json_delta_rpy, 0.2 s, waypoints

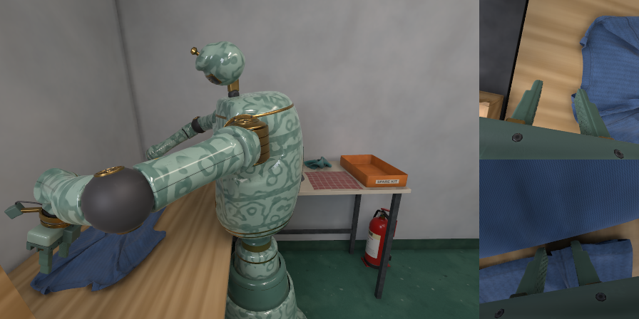R 455 -455 825, -1 -5 -100, -98 17 0, 32. L 559 252 963, 34 -5 -94, -17 -99 -1, 44. Base. Camera 148 773 1357, -12 -94 -31, -99 14 -4

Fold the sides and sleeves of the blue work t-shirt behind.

{"right": {"position": {"x": 18.4, "y": -1.5, "z": 1.5}, "rotation": {"roll": 0.1, "pitch": -0.3, "yaw": 0.0}, "grip": 0.31}, "left": {"position": {"x": -0.2, "y": 0.0, "z": 0.1}}}
